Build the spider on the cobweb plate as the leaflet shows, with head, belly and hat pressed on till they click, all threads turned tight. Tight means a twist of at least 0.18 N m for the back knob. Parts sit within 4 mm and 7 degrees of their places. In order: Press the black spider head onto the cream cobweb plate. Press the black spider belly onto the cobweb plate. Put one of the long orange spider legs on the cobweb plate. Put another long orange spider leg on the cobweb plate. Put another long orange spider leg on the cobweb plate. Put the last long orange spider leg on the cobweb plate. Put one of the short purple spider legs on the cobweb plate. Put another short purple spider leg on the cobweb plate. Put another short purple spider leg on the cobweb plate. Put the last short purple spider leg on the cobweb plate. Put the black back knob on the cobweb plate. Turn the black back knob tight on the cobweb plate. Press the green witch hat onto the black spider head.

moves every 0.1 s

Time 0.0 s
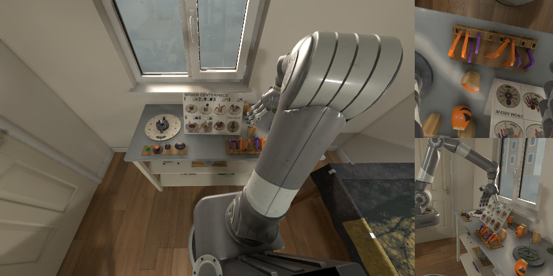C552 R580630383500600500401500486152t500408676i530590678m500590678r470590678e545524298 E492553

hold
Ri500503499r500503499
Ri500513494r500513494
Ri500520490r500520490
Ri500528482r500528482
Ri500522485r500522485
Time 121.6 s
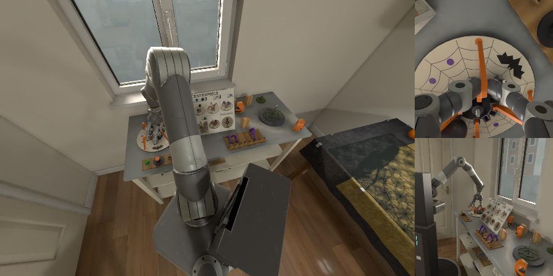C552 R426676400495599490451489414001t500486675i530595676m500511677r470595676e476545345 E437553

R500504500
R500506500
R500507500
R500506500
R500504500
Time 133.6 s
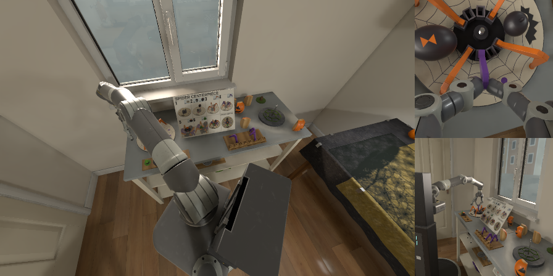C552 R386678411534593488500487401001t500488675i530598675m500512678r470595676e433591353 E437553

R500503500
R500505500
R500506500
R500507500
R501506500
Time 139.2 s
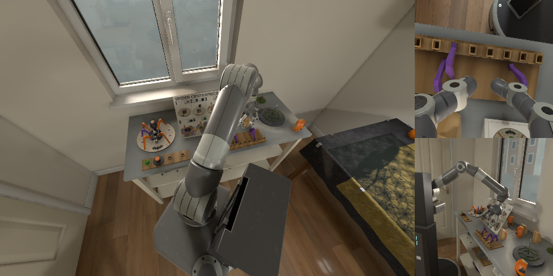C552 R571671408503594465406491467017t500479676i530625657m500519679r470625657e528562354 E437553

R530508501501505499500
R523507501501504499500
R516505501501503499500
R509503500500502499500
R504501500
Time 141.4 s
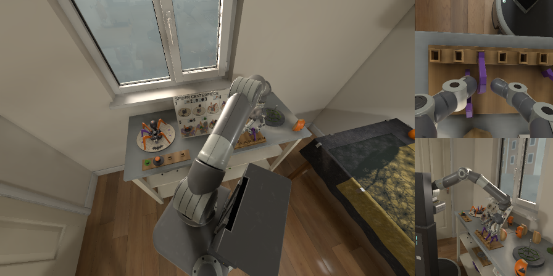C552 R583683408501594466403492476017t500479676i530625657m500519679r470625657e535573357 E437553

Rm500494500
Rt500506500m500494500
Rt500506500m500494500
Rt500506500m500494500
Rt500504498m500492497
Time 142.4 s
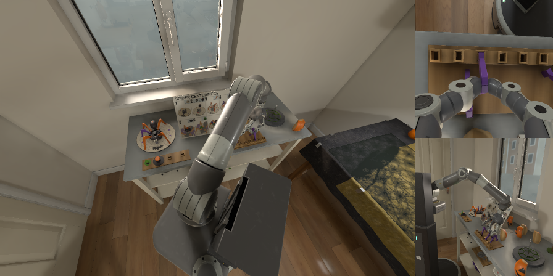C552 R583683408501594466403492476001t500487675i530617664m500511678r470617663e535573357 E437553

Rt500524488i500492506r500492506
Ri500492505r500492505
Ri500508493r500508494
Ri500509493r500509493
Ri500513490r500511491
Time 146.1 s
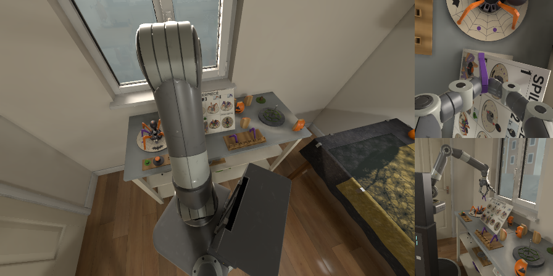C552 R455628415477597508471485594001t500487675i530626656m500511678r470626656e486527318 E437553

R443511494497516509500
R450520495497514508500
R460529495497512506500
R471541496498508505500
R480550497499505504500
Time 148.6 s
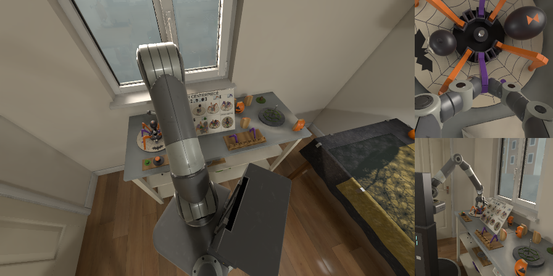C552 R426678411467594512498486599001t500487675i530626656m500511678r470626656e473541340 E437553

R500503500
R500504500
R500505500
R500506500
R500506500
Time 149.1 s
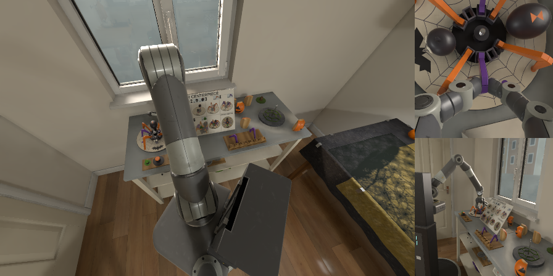C552 R426681411467594512498487599001t500487675i530626656m500511678r470626656e473543341 E437553

R500505500
hold
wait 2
Rt500512495m500479491
Rt500501500m500499500
Rt500498500m500501500
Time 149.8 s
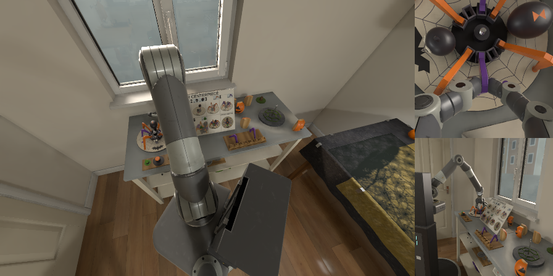C552 R426682411467594512498486599002t500486676i530626656m500512679r470626656e473543342 E437553

Rt500497500m500502500
Rt500497499m500503499
Rt500495499m500505499
Rt500494500i500499501r500499501
Rt500494501
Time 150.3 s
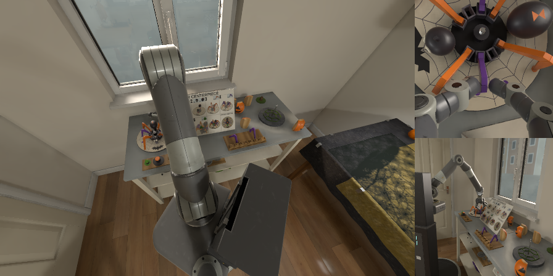C552 R426682412467594512498486599012t500482675i530626656m500517678r470626656e473543342 E437553

Rt500494501m500501500
hold
Rt500495501
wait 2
R499496498
R499488498
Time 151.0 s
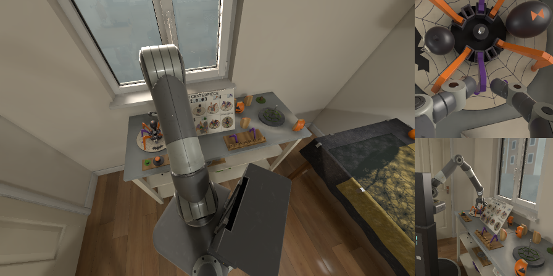C552 R426681411467594512498487599017t500478676i530625657m500518678r470625657e473543341 E437553

R500477499
R500465500t500501500
R500453500t500503500
R500444500t500504500
R500441500
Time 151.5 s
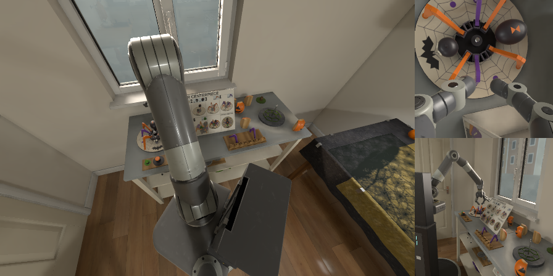C552 R426660411467594513499486599017t500478676i530625657m500518678r470625657e475534329 E437553

R503442501499501499500
R512447501499502498500
R523455502499504498500
R535466503498507497500
R545478503498509496500
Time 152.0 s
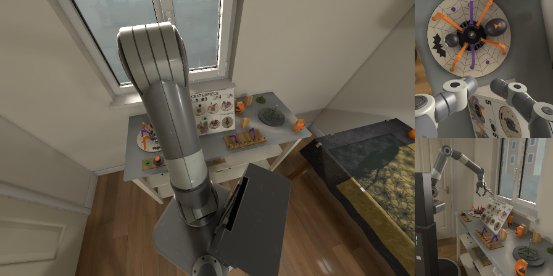C552 R436633412471595514505487599015t500480676i530625657m500518678r470625657e480527316 E437553

R555490503497511495500
R562499502497512494500
R564507501497513494500
R565512499497513494500
R564516497497513494500
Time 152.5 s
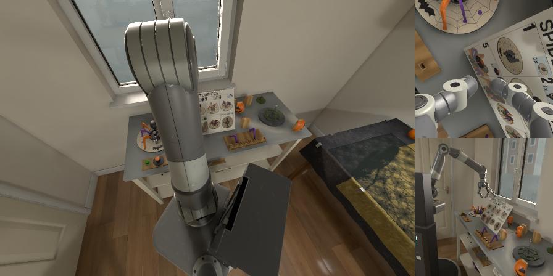C552 R470633413484598515527490596015t500480676i530625657m500518678r470625657e485525313 E437553

R564520496497513493500e509502508
R562523496496513494500
R561525495496513494500
R560527493497513494500
R558529492497512495500
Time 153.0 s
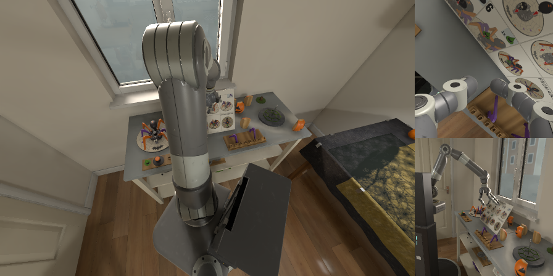C552 R505646410497599510549492587015t500480676i530625657m500518678r470625657e490527319 E437553

R557531491496512495500
R556533491496512495500
R551533491497511495500
R546531490497510495500
R540528491498509496500
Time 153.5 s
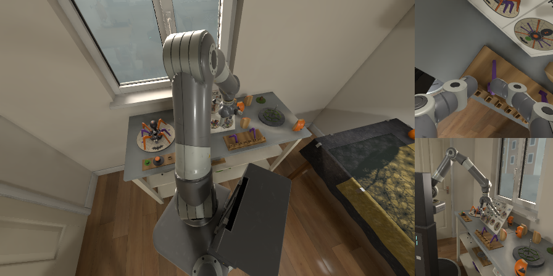C552 R535664405507600502567494574015t500480676i530625657m500518678r470625657e494535334 E437553

R532525493498508497500
R525520494498506497500
R519517495499504498500
R512512496500503499500
R506507498
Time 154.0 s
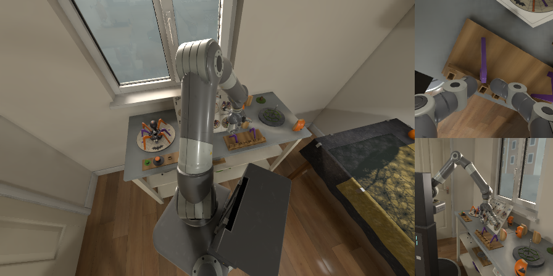C552 R548675401510599499574494567015t500480676i530625657m500518678r470625657e498541342 E437553

R502503499500500499500
hold
hold
R500502501t500502499i500499501m500497499r500499501
R500506501500499500500t500505498i500496503m500493497r500497503
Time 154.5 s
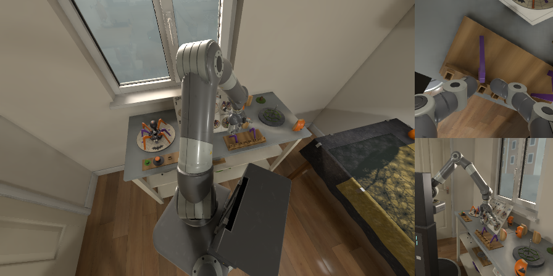C552 R549676401511599499574493567015t500480676i530625657m500518678r470625657e498541343 E437553

R501509501501499499500t500502499i500499501m500498499r500499500
R501510501501499499500t500504499i500497502m500495499r500498501
R500510501t500505499i500492506m500493498r500495504
R500510501t500505498i500492506r500492506
R500509500t500497501i500504496m500505502r500503498
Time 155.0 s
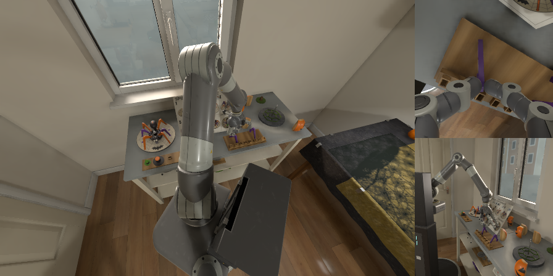C552 R549682402512599499573492568000t500486674i530617663m500509675r470619661e498544346 E437553

R500508499t500495502i500508494
R500506499m500510504
R500504500t500496502
R500502500t500499501m500502501
Rm500499500
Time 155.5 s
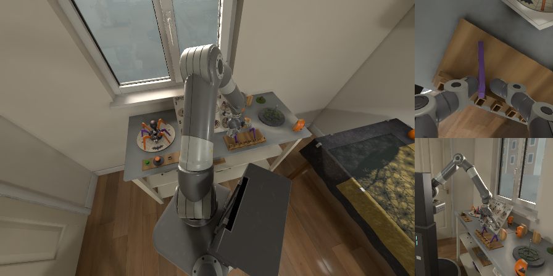C552 R549684402512599499573492568014t500481676i530625657m500518679r470625657e499545347 E437553

hold
hold
Rt500505500m500495500
Rt500506500m500494500
Rt500506500m500494500
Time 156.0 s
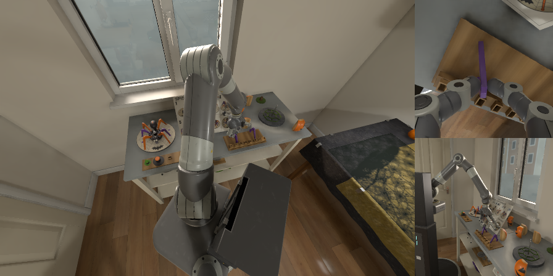C552 R549685402512599499573492568007t500484676i530625657m500514679r470625657e499545347 E437553

Rt500506499m500494499
Rt500509496i500498502m500485494r500498501
Rt500518491i500495505m500472485r500495504
Rt500525486i500491508m500462476r500492506
Ri500491507r500492506
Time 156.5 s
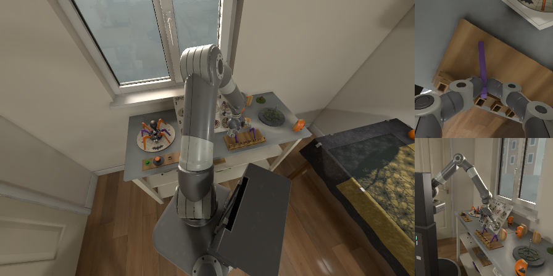C552 R549685402512599499573492568001t500487676i530619662m500512678r470619662e499545347 E437553

Rt500524487i500492506m500462477r500492506
Ri500492506r500492505
Ri500492505r500492505
R500499500i500492505r500492505
R500494500r500492505
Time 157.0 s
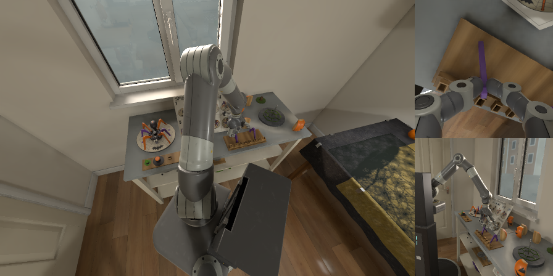C552 R549684402512599499573492568001t500487675i530606671m500512678r470607669e499545347 E437553

R499489500i500493504r500492504
R498480499500499500500r500492504
R495473499500498500500i500494503r500493504
R483469498499495499500
R469469496499492498500i500497501r500496503
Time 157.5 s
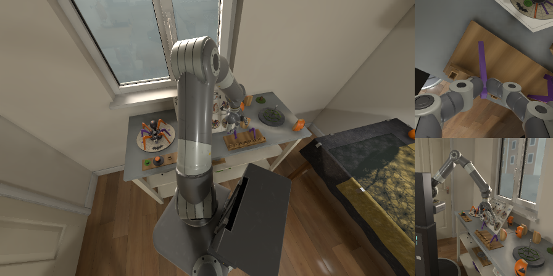C552 R543671401513599500569491572001t500487675i530599675m500512678r470597675e495539340 E437553

R456471495499489498500i500497501
R446475494498486498500e481482469
R440479494498484497500i500497501
R438482495498483497500
R437484495498483497500
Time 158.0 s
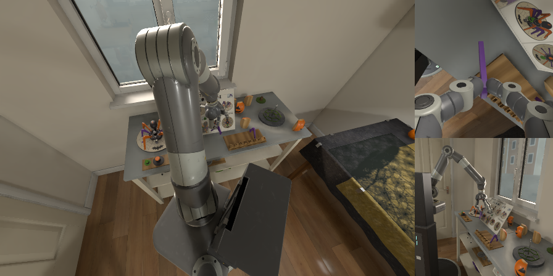C552 R516659398517599503548490587001t500487675i530595676m500512678r470595677e485529322 E437553

R438486496498483497500
R437488497498483497500
R437489498499483497500
R436490498499483497500
R437491499499484497500
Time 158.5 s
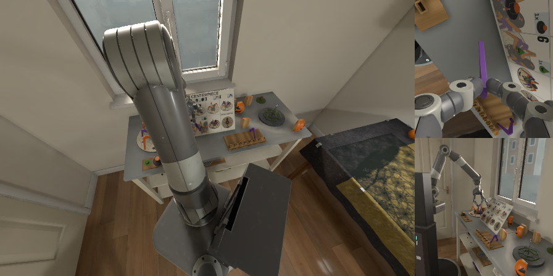C552 R477651397522597508513489599001t500487675i530595676m500512678r470595677e477526313 E437553

R437493500499484497500
R436494500500484497500
R436495500500484498500
R436497501500484498500
R437499502500484497500
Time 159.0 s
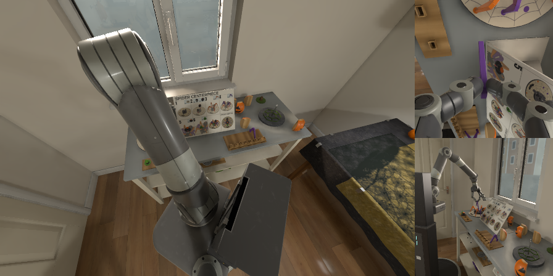C552 R441649397525596515481490598001t500487675i530594676m500512678r470595677e465529313 E437553

R437501501501484497500
R437503502501484498500
R437506502501484498500
R439512503501485498500e472519511
R441519502501486498500e471522512
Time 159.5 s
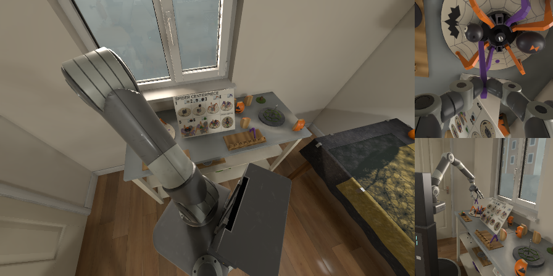C552 R406653398524594523453490588001t500487675i530594676m500512678r470595677e450538317 E437553

R449526502502488499500
R459531501502490499500
R473534502501493500500
R484534502501496501500
R493530501
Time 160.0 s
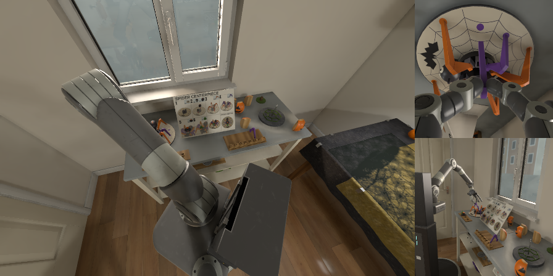C552 R389670399523593528441490580001t500487675i530594676m500512678r470595677e435551323 E437553

R499524500
R501516500
R501509501
R501504500
hold
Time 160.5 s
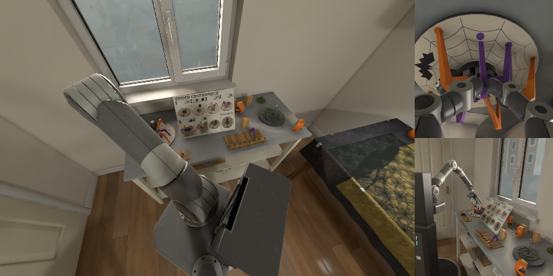C552 R389677399522593528441489580001t500487675i530594676m500512678r470595677e432554325 E437553

hold
R500502500
R501503500501499500500
R501504499502499501500
R500503499502500501500
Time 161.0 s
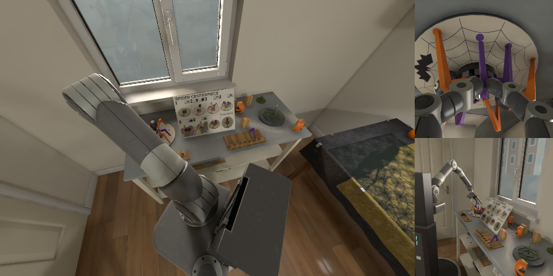C552 R389678399521593530441487579001t500487675i530594676m500512678r470595677e432554324 E437553

R500503500
R500503500
R501503500
R501503500
R500505500
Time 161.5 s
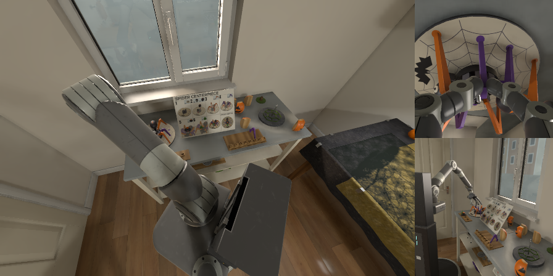C552 R389680399521593531441487579001t500487675i530594676m500512678r470595677e431555324 E437553

R500507500
R500506500
R500504500
R500502500
R500501500
hold
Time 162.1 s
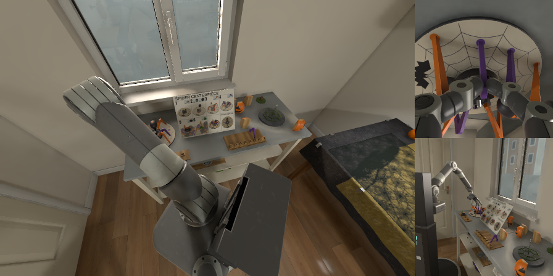C552 R389683399521593531441487580001t500487675i530594676m500512678r470595677e430556324 E437553

hold
Rt500512495m500479490
Rt500499500m500499500
Rt500498500m500501500
Rt500498500m500502500
Rt500497499m500503499
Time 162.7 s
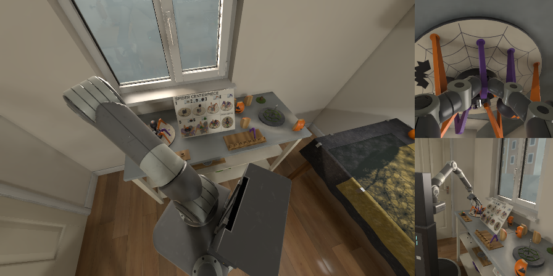C552 R389683399521593531441487579006t500485676i530594676m500514679r470595677e430556324 E437553

Rt500495500i500509496m500505500r500508496
Rt500495500i500517491m500505500r500517491
Ri500517491m500503500r500517490
Ri500516489r500514491
Ri500515489r500507495
